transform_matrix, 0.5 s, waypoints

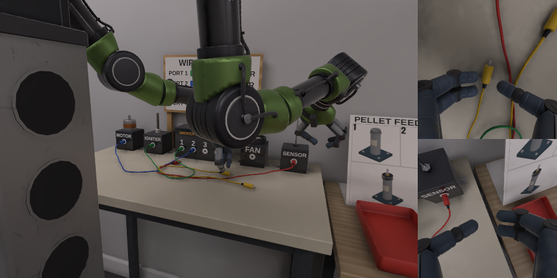R 504 -420 133, 48 -23 -85, -27 -96 11, 24, tips 0 -21 129, 12 21 131, -12 20 131. L 481 -129 20, 5 -13 -99, -99 -10 -3, 24, tips 0 21 130, 12 -20 131, -12 -20 131. Base. Camera -303 -366 312, 91 34 -22, 35 -93 2
right matrix: 0.836 -0.272 0.476 0.504 -0.179 -0.956 -0.232 -0.420 0.518 0.109 -0.848 0.133; gripper: 0.024; thumb: 0.000 -0.021 0.129; index: 0.012 0.021 0.131; middle: -0.012 0.020 0.131
left matrix: 0.092 -0.995 0.047 0.481 -0.987 -0.097 -0.130 -0.129 0.134 -0.035 -0.990 0.020; gripper: 0.024; thumb: 0.000 0.021 0.130; index: 0.012 -0.020 0.131; middle: -0.012 -0.020 0.131
base: 0.000 0.000 0.000

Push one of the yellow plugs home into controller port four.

right matrix: 0.836 -0.272 0.477 0.504 -0.178 -0.956 -0.232 -0.420 0.519 0.109 -0.848 0.133; thumb: 0.000 -0.022 0.129; middle: -0.012 0.021 0.131
left matrix: 0.087 -0.996 0.012 0.482 -0.991 -0.088 -0.102 -0.130 0.103 -0.002 -0.995 -0.003; thumb: 0.000 0.022 0.130
